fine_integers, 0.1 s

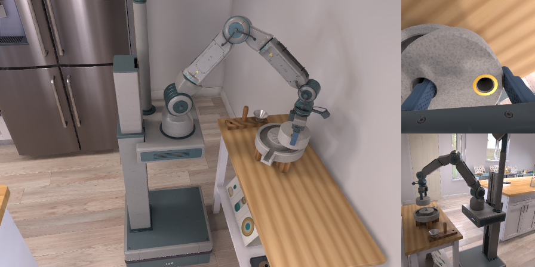R 530 -205 218, -1 -1 -100, -49 -87 1, 86. Base. Camera -73 -1138 1077, 16 74 -65, 99 -16 6
52968,-20541,21848,30290,-7898,-83,8624,0,0,0

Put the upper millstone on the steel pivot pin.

52040,-15611,22407,29540,-10735,-32,7616,0,1,1
